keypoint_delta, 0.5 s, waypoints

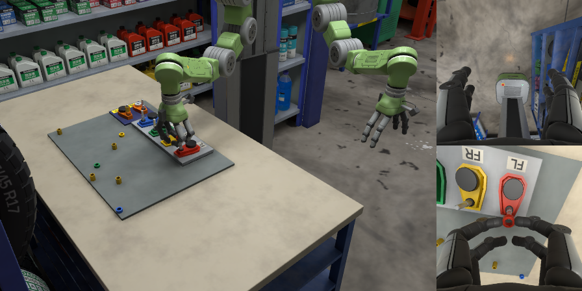R -147 743 1136, 0 100 0, 77 0 -64, 15, tips 18 -16 131, 18 15 131, -18 11 130, -18 -12 130. L 533 750 1176, 0 100 0, -86 0 -51, 126, tips 18 74 147, 18 -74 147, -18 -74 147, -18 74 147. Base. Camera 826, -1 55 83, 100 1 0

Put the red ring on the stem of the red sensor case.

R504533503511500491488500510t500501499i500496499m500500500r500500500 L500500500500500500500500500 B500500500
